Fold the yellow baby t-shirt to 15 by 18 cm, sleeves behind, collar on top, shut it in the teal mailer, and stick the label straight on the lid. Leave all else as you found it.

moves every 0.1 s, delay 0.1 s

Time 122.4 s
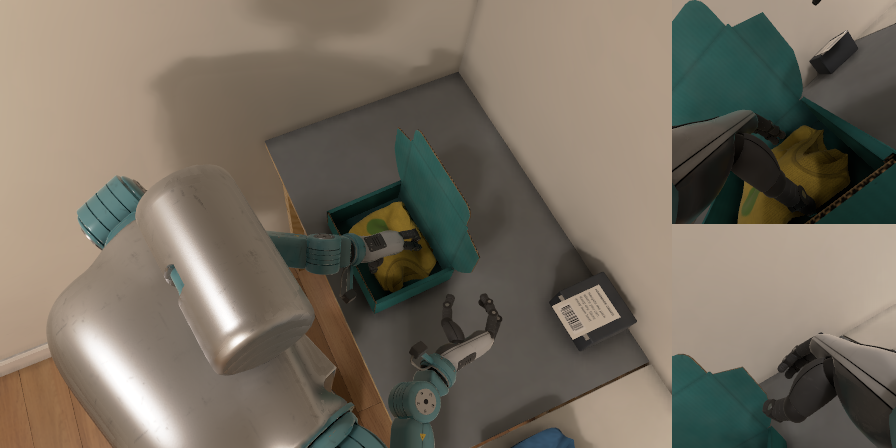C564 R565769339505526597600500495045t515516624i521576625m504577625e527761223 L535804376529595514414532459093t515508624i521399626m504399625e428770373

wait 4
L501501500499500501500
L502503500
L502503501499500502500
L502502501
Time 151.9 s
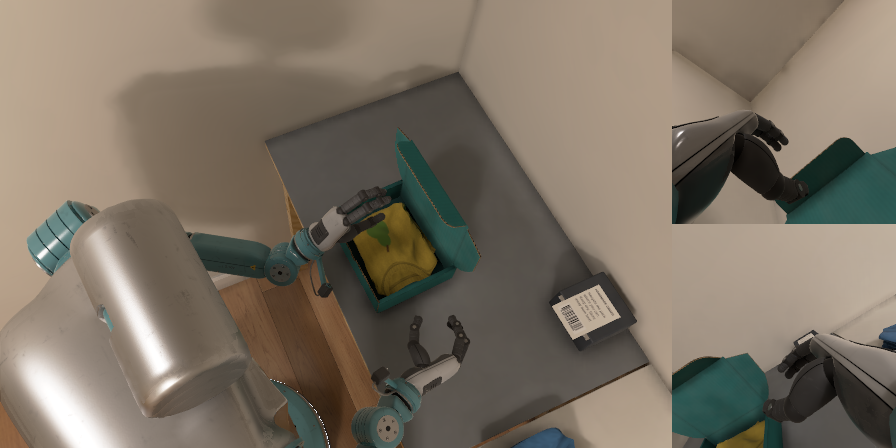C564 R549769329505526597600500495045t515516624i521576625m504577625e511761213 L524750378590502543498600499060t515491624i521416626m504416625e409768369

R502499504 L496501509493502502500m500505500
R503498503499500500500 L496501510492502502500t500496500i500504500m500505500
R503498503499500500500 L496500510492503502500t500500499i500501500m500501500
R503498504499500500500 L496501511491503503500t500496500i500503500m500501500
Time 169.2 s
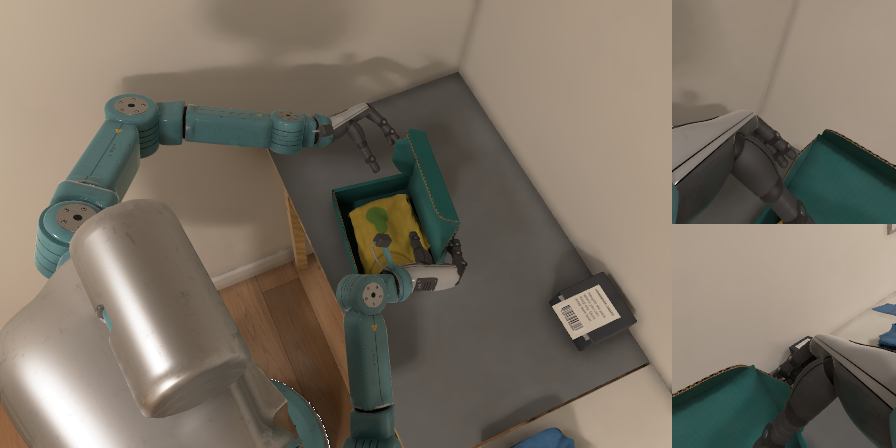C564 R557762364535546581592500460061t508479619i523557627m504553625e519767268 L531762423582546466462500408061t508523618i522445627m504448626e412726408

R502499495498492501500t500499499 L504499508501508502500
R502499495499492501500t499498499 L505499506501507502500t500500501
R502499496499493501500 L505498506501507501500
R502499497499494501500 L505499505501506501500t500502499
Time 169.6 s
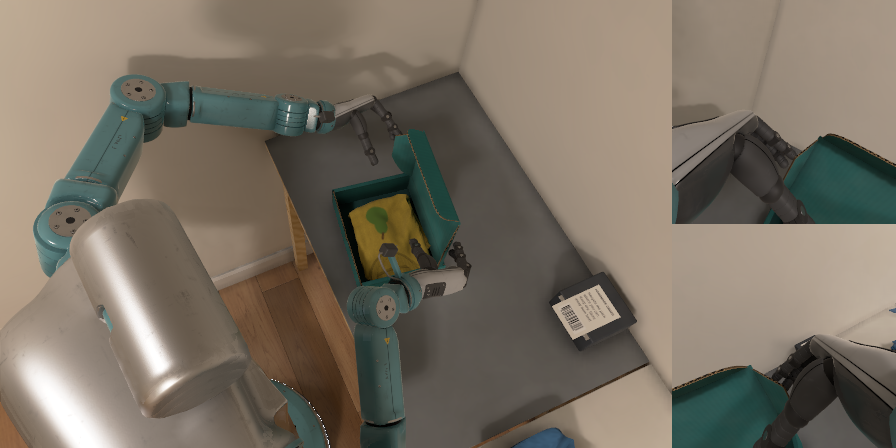C564 R557762362525548584596500472062t508478618i523557627m504553625e523766262 L532762426576549457451500413060t508522618i522446627m504448626e417717411

R501499498499496500500t500497498 L503499504500504501500t499505498
L502500502500502501500
R500500499 Lt499503498
Rt500501501
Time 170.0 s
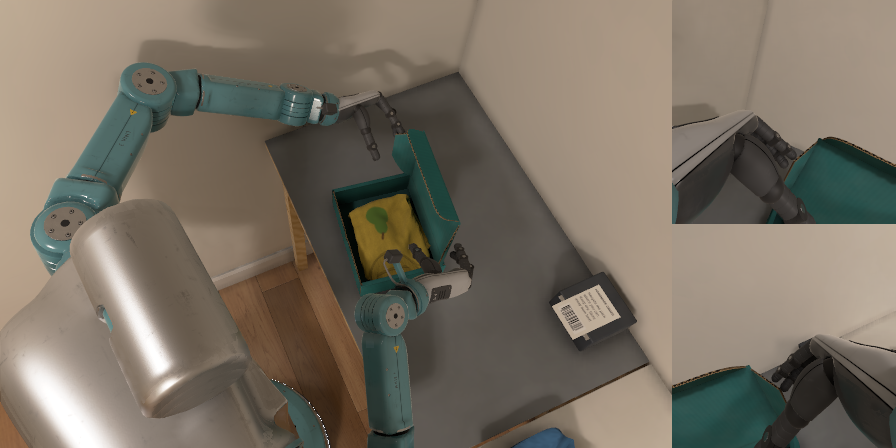C564 R558761361520550584597500477064t508476617i523557627m504553625e525766259 L534761428573550453446500416058t508520619i522446627m504448626e422711412

Rt500503502
Rt500501501 Lt500500501
Rt500497498 Lt500498501
L500500499t501500500
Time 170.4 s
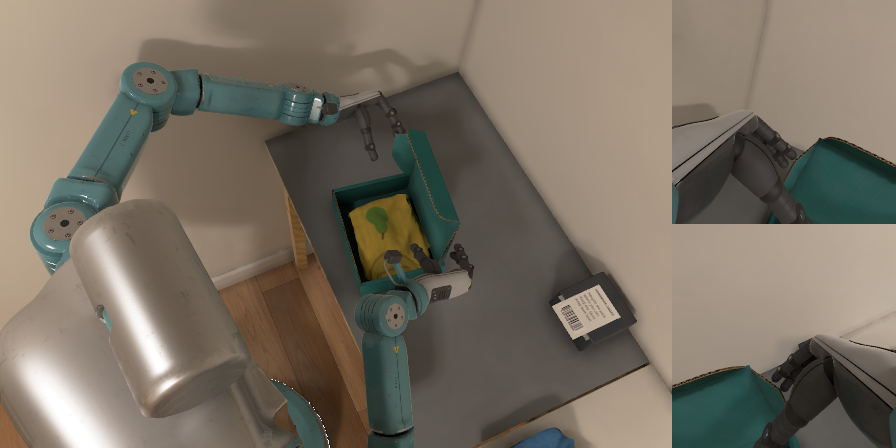C564 R558761361520550584597500477061t508479619i523557627m504553625e525766259 L534761428573550453446500416062t507524617i522446627m504448626e422711412

Lt500504498
Lt500502499
Rt500502501
hold
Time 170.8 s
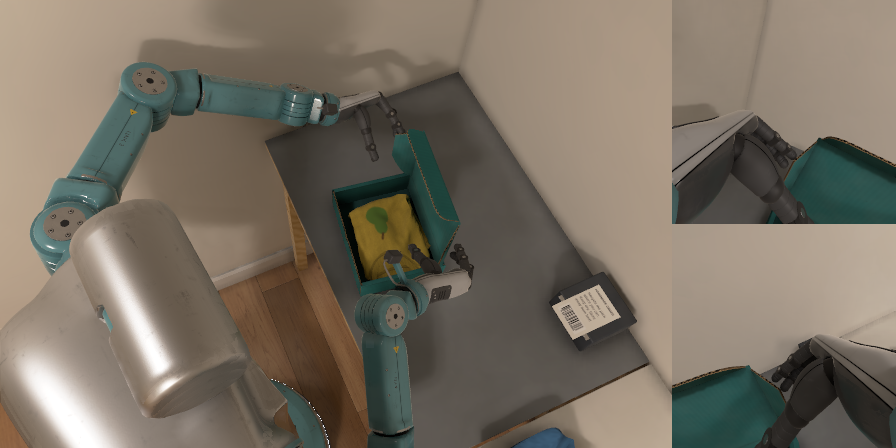C564 R558761361520550584597500477064t508476617i523557627m504553625e525766259 L534761428573550453446500416062t508524617i522446627m504448626e422711412

hold
R499500500t500501501 L501500500
R498500499 L502501501
R498501499t500499500 L503501501
R498501499t500496498 L504500500
R497500499 L505500499
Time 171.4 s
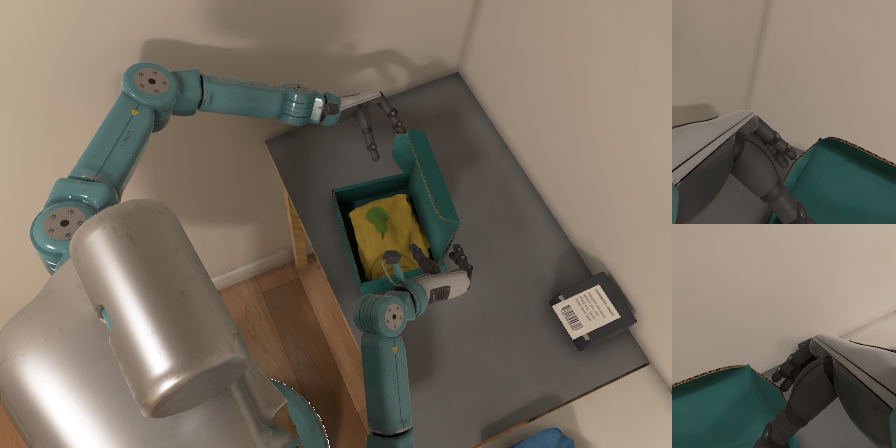C564 R557762361520550584597500477061t508479619i523557627m504553625e525766259 L535762428573550453446500416062t508524617i522446627m504448626e423711411

R496500498 L504500499
R496500498 L503500499
R496500499 L502500498
R495500501e502499501 L502500497
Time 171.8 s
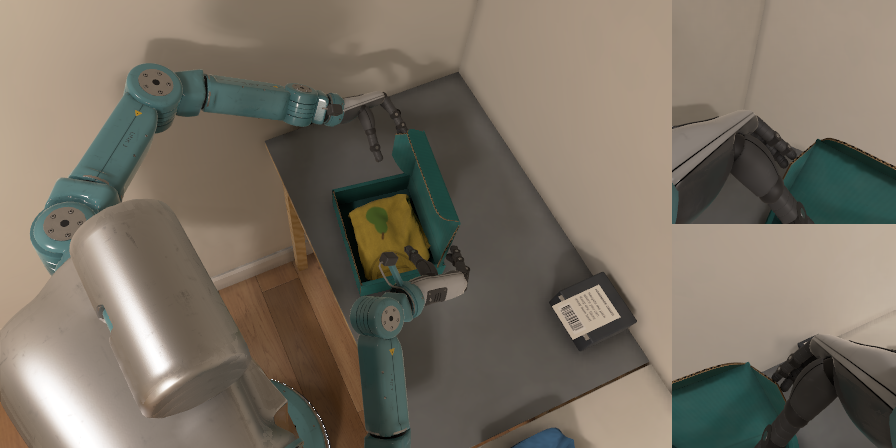C564 R556762360520550584597500477065t508475617i523557627m504553625e524766258 L536762428573550453446500416062t508524617i522446627m504448626e424711411

R494500502e501499502 L501501495
R494499504e498501505 L499501494
R493500507 L498500493
R493500508 L499499493i500501500
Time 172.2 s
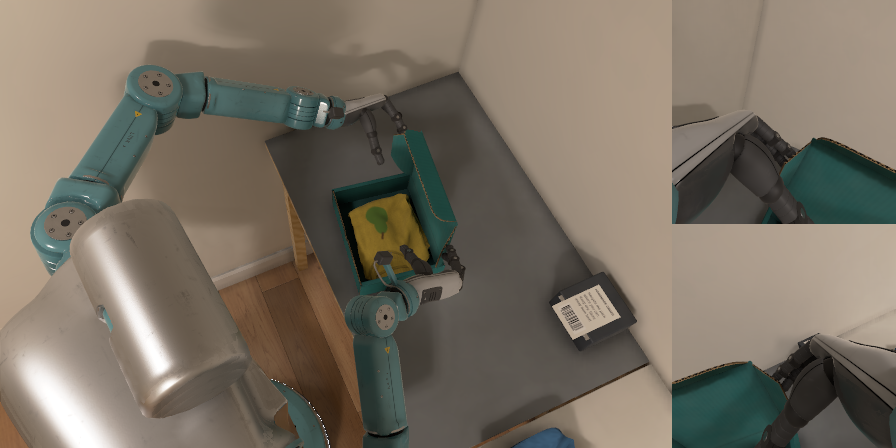C564 R553762361520550584597500477065t508475617i523557627m504553625e524767259 L537762426573550453446500416062t508524617i522445627m504448626e424712411

R495500507 L501499494
R496500507 L501500494i500502499
R497500507 L501500494
R497500506 L501500495
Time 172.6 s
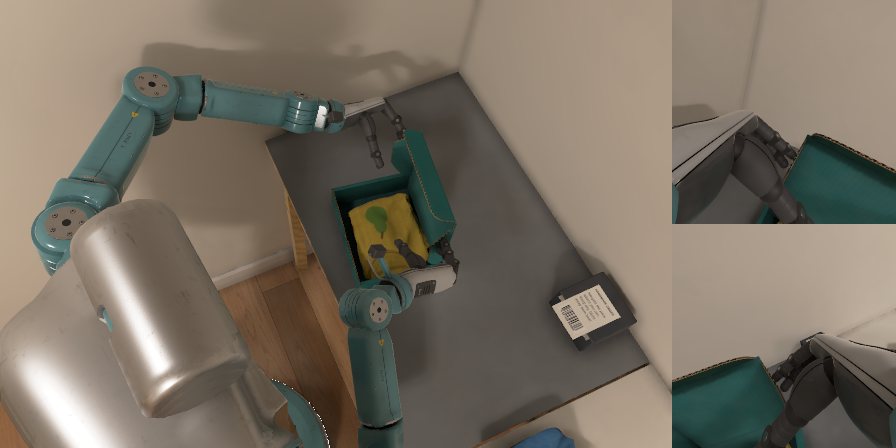C564 R551762364520550584597500477065t508475617i523557627m504553625e522767263 L536762423573550453446500416062t508524617i522445627m504448626e422714411

R497500506 L502500496
R498500505 L502500496
R498500505 L502500495
Ri500499500
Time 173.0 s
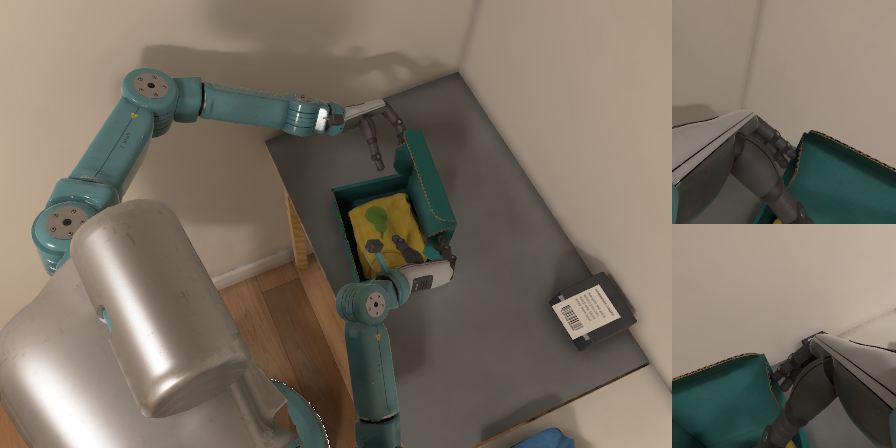C564 R550762366520550584597500477066t508475617i523558627m504553625e521767265 L537762422573550453446500416063t508524617i522444627m504448626e422714411

hold
R500500502500499500500
Ri500499500
hold
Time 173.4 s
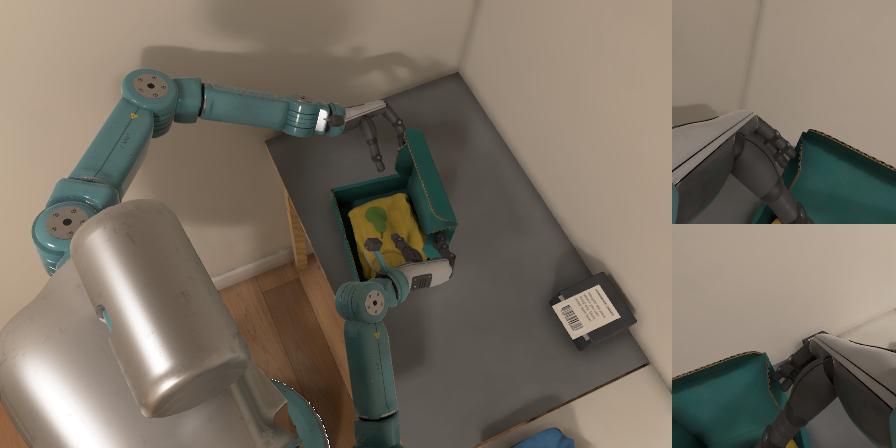C564 R550762367520550584597500477066t507475617i523559628m504553625e521767265 L537762422573550453446500416063t508524617i522443627m504448626e422715411

hold
R498501501 L499500497500502501500
R495501500 L497500496499503502500i500503499
R493502500 L496501496498503503500
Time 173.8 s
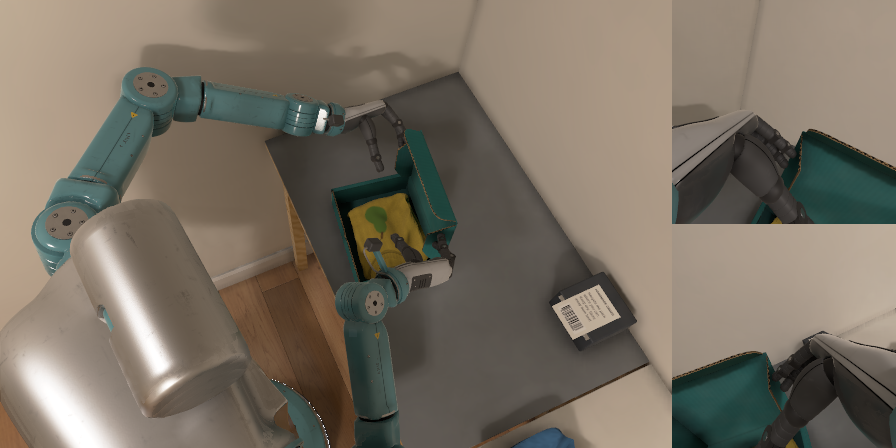C564 R550762366520550584597500477066t507475617i523559628m504553625e521767265 L536762422572551453445499416063t508524617i522443627m504448626e422714411

R493502500 L495501497498503503500
R492503500 L494502496498504503500
R490504499 L492502496498505504500
R488504499 L491503495498506505500
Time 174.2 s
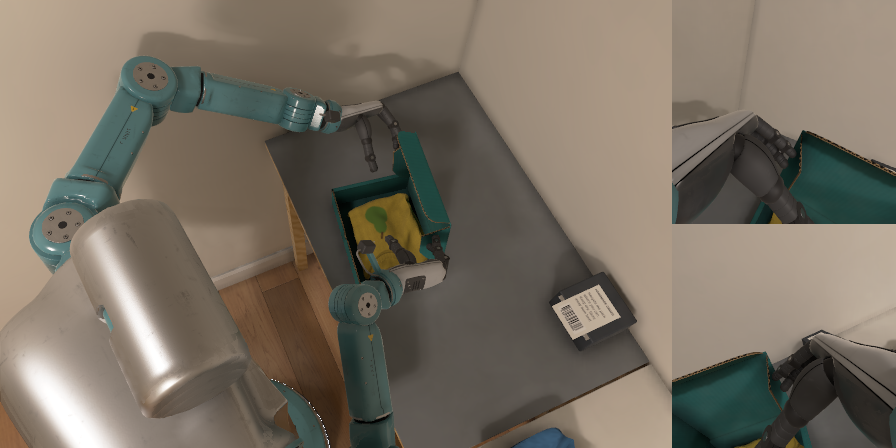C564 R547762366520550584597500477066t507475617i523560628m504553625e519768265 L533762421568552448442495419063t508524617i523443627m504448626e423708412

R488504499e497501498 L491503496498506506500
R488505499i500498500 L491504496497506506500
R489506498i500499500 L490503498497505505500i500502500
R489506498 L490504498498505505500
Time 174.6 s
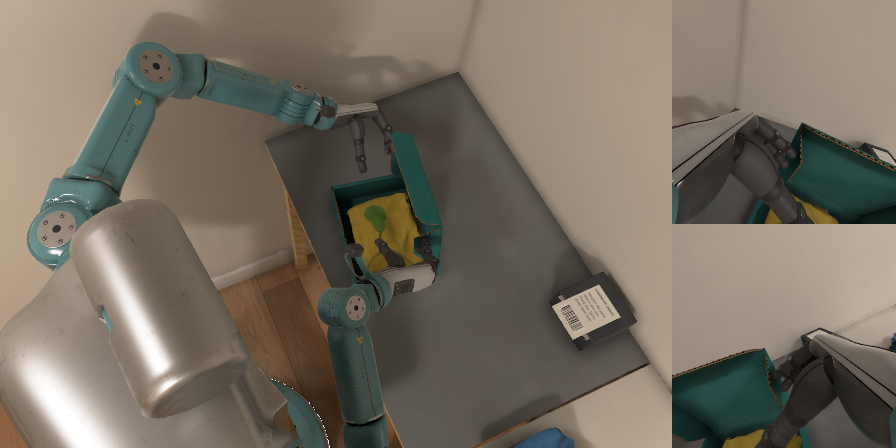C564 R542764365520550584597500477067t507475617i523560628m504553625e517768264 L529764419559555441436487424063t508524617i522445627m504448626e426699412

R489506498 L490504498498505506500
R490506498i500499500 L492505498498505506500
R490507498 L492505498498506506500
R490507499 L492505499498506506500i500502499e509494497
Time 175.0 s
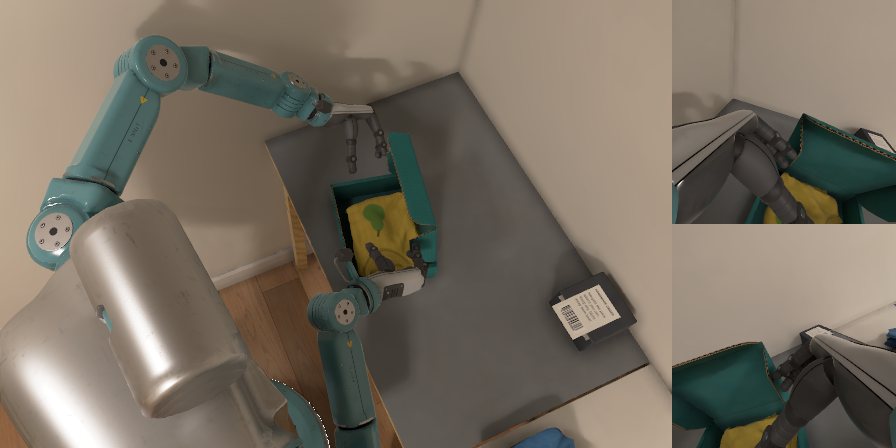C564 R537767364520550584597500477067t507475617i523561628m504553625e514770262 L524766418550557435432479429062t508524617i523445627m504448626e429693411

R490507499 L492505499499506506500e506497498
R491508498 L491506499499506506500e505500499
R492508497 L492506499499506506500e505502499
R492507498 L493507499498506507500e505503498
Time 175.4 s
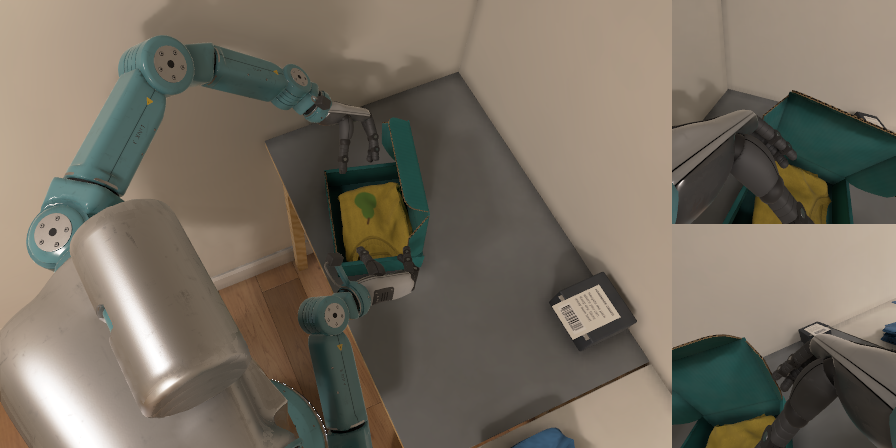C564 R533770363520550584597500478067t507475617i523560628m504553625e512771261 L520768417539560430428472436061t508524617i523447626m504448626e432691410

R492507498 L493507499498506506500e506505499
R493508498 L494507499499505506500e506504499
R493508498 L494506499499505506500e506503498
R493507498 L494506498499504504500e504504499
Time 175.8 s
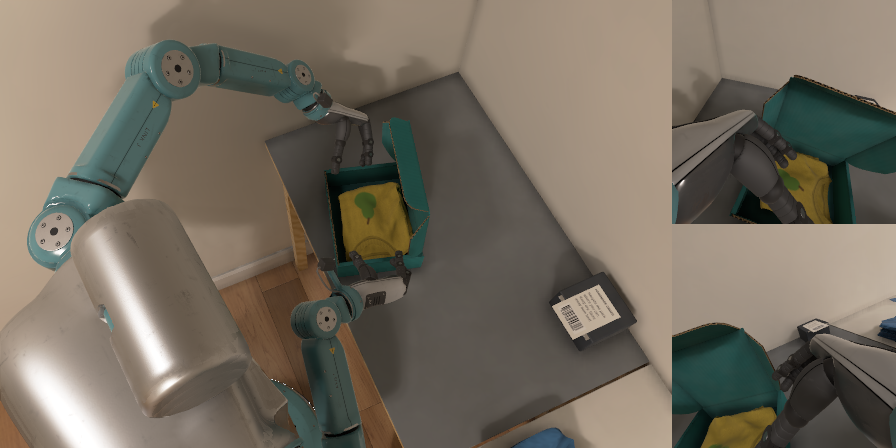C564 R530773362520550584597500478067t507475617i523560628m504553625e510772260 L517771417527561426427464443061t508524617i523447626m504448626e434693409

R494508498 L494507498500502503500e500503500
R494509498 L494508499500500503500
R494508498 L494508499500499503500
R494508498 L494508498500499502500
